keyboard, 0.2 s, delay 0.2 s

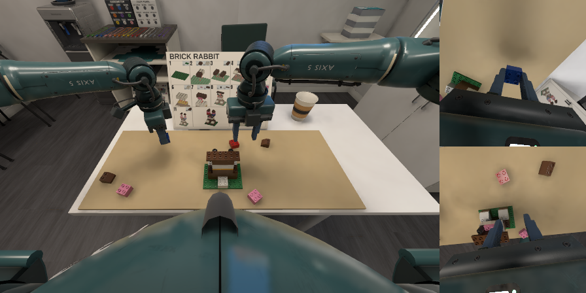R 75 335 332, 0 100 0, 99 0 10, 46. L -189 376 371, 0 100 0, -34 0 94, 31. Base. Head 0 49. Camera 1213, 0 75 66, 100 0 0

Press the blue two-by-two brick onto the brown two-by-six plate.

R> d26 f18 w17 q4 L> d38 r14 s21 e4 x29
